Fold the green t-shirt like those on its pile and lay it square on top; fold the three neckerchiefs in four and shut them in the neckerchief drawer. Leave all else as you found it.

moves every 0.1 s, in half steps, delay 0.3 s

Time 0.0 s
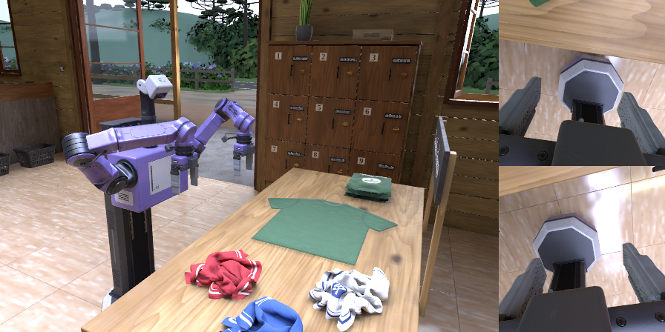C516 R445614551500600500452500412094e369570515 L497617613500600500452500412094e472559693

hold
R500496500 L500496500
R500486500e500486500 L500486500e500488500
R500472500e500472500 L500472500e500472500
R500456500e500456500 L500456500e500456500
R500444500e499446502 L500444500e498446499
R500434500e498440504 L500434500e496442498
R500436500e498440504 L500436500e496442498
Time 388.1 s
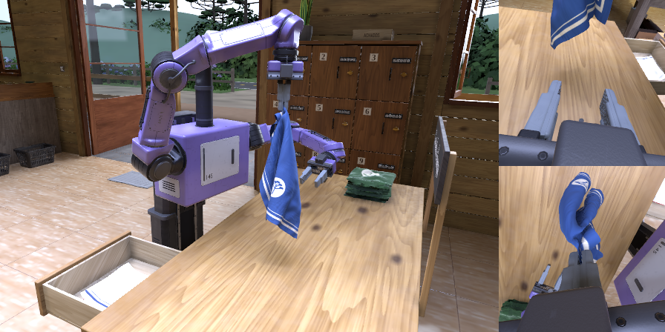C516 R525533498500600496400500497003e448508488 L556603543443534425420500560049e551579660

hold
hold
hold
hold
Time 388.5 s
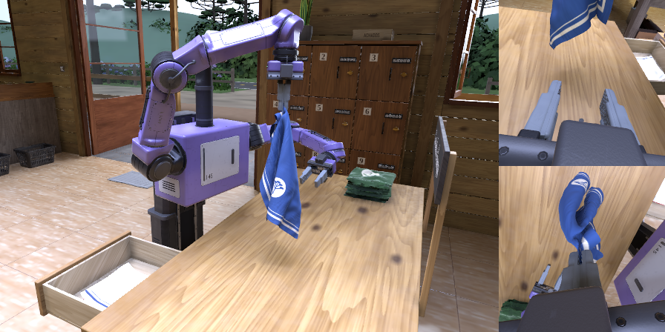C516 R525533498500600496400500497003e448508488 L556603543443534425420500560049e551579660

hold
hold
hold
R508500477499508497500 L497498477499494502500
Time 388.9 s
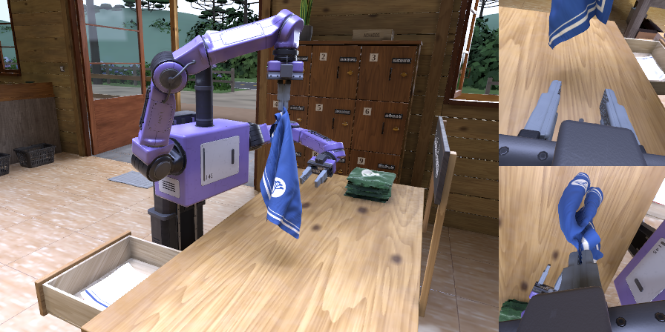C516 R525533498500600496400500497003e448508488 L556603543443534425420500560049e551579660

R519500454501516494500e508508482 L495496454497488501500
R527500436500522491500e512512475 L492496432497482501500
R532500426501524489500 L490496425497480501500
R531500424499524488500 L490496425497480501500
R530500426499524488500 L491494428497480503500
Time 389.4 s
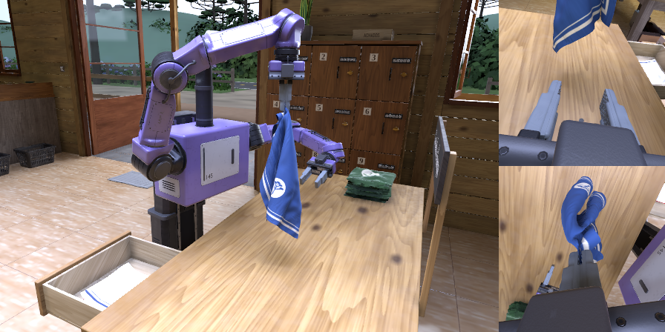C516 R528533493502600496400502504003e449509486 L555602538447533422417500556049e553577658

R531498428499524488500 L491494428497480501500
R531498428499524488500 L490494427497478503500
R526500433498524490500 L487496428497474501500
R521500439498522490500 L482496430496472500500
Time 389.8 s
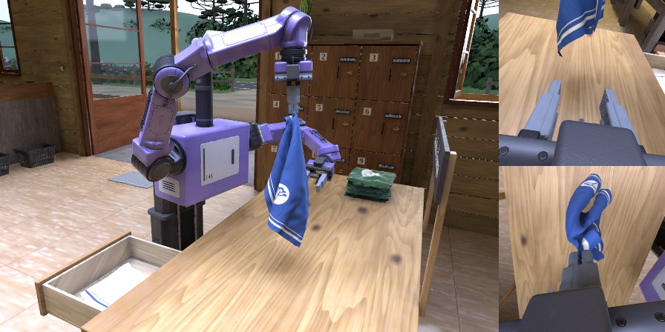C516 R532532481508600495402508517003e451511483 L554602526455532416412500547049e558574653

R518500447500522491500 L478494433496470500500
R517498448500522491500e510512483 L475494436495470502500
R516498450500522491500e512512483 L475492436495470502500
R517500448500520491500 L473492435493470501500
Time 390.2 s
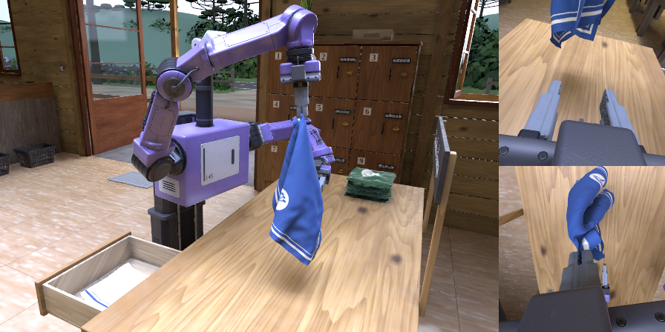C516 R536533471512599493405513528003e453512482 L552601516466531411407500536049e562571648

R517500448500520491500 L475492436493470501500
R515500448500520491500 L476494438493470501500
R514500449500520491500 L477496439496468500500e509396381
R515500452499520493500 L478496442496470500500e500404377
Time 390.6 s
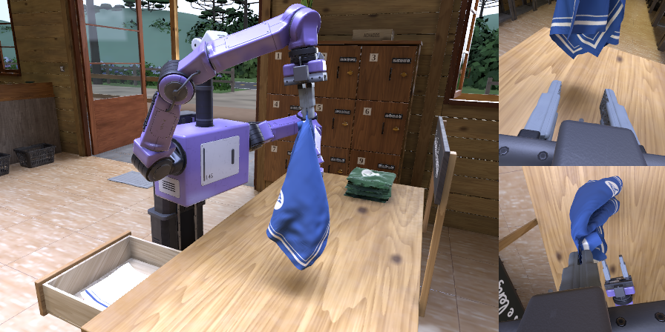C516 R539533463515598492410517539003e455514479 L547600505480527406402500520049e567563639

R511498461499516493500 L483496455496474500500e494426398
R508498473498512495500 L487498470496480500500e492454426
R506498483498508495500 L491496481496484500500e495472449
R505498489498506495500 L492496488498486499500e494480460
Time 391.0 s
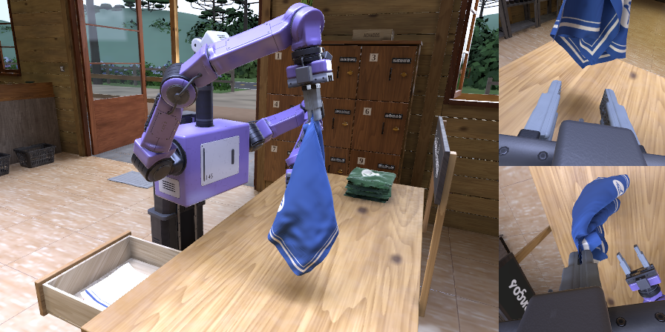C516 R541533455519598490416521549003e457516478 L543599495496525403400500504049e569548621

R503498493499504497500 Le495488472
hold
hold
hold
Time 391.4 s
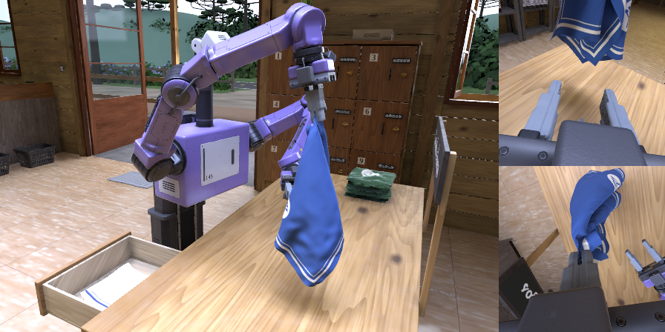C516 R542532452521597488419524553003e458516477 L542599492506523403400500494049e568541609

hold
hold
hold
hold
